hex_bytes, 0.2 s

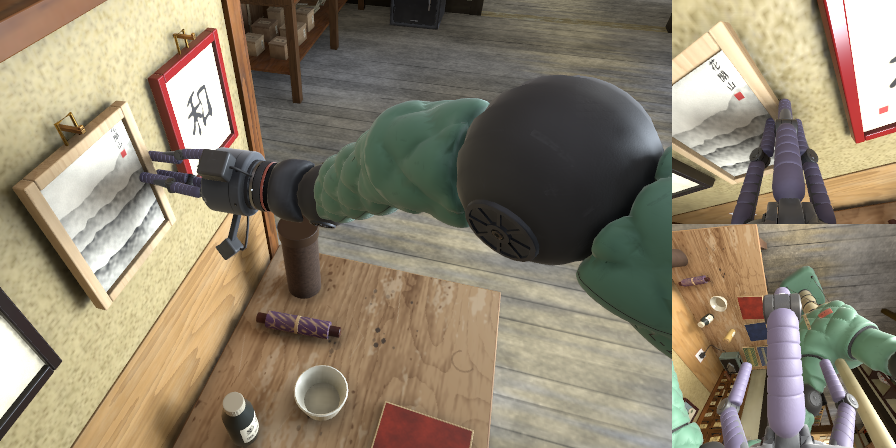R 405 226 438, 0 100 0, 98 0 19, 102. L -251 397 510, -95 5 29, 29 0 96, 22. Camera 909, -2 70 71, 100 2 0

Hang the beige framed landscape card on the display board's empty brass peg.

8008008008008008000007D080280C800800800FF1
